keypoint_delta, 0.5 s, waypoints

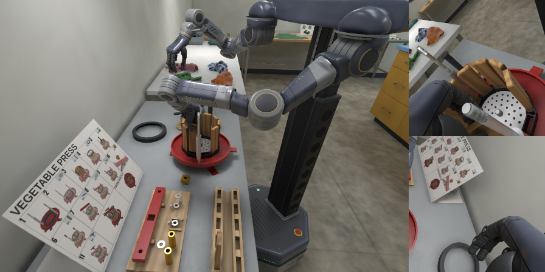R -118 305 1034, 0 100 0, -75 0 -66, 27, tips 15 26 125, 24 68 126, 6 68 125, -10 41 66, -21 39 60. L -41 463 762, 2 100 2, -41 2 -91, 7, tips 15 -35 124, 23 -57 125, 6 -57 125, -10 -43 56, -22 -42 50. Base. Camera 666, 1 55 83, 100 -1 0

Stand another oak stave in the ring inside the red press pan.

R500500500503500502497500497t500500500m500500500r500500500l501500499 L501508500503500506497501494t501482493i498508497m499511494r500501500l501501501 B500500500
